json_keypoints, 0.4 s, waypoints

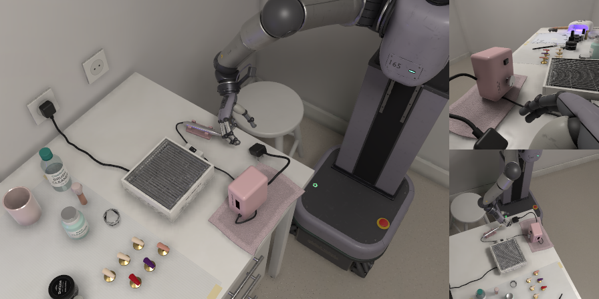R 403 -285 72, 1 76 -65, 99 -8 -9, 60, tips 13 3 104, 19 76 105, 5 76 105, -8 34 56. Camera 1057 131 1029, -48 -36 -80, -59 81 -1
{"arm": {"points": [402.2, -376.4, 149.4, 363.4, -281.6, 75.3, 442.6, -288.3, 68.2], "thumb": [12.8, 3.5, 104.4], "index": [19.5, 75.6, 105.0], "middle": [5.0, 76.1, 105.3], "ring": [-8.5, 33.7, 55.8]}}

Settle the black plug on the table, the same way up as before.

{"arm": {"points": [403.0, -353.3, 128.9, 363.4, -258.4, 54.9, 444.1, -265.3, 47.6], "thumb": [12.9, 2.1, 104.3], "index": [19.4, 76.1, 105.0], "middle": [5.0, 77.0, 105.5], "ring": [-8.5, 33.7, 56.0]}}
